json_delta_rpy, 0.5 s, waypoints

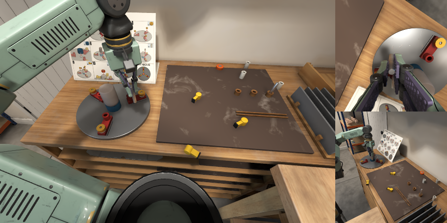R 597 93 1018, 0 -1 -100, -36 93 -1, 9. Camera 232 -4 1337, 63 -4 -78, -6 -100 0

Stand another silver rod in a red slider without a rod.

{"arm": {"position": {"x": -19.1, "y": 107.7, "z": -13.0}, "rotation": {"roll": 0.3, "pitch": 0.2, "yaw": 0.0}, "grip": 0.00}}
